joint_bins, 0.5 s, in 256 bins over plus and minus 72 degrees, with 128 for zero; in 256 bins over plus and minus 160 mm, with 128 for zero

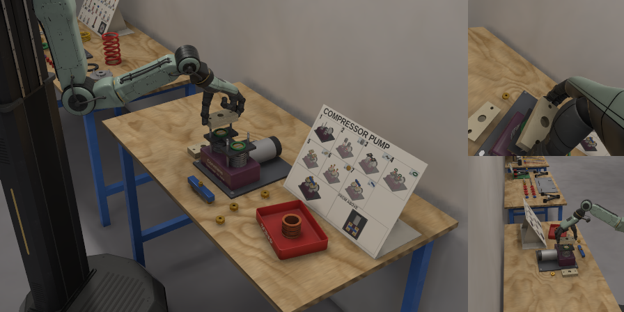R joints -23 -2 116 17 -80 -26, 462 244 206, 0 0 -100, 63 78 0, 98, tips 20 -3 149, 30 114 150, 8 114 150, -14 52 67. Torso joints 829. Base. Camera 1029 -1315 1103, -27 80 -54, 95 31 -1

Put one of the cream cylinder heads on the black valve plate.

128 126 120 129 138 125 185 128 128 128 128 128 128 128 128 128 128 128 128 128 128 128 128
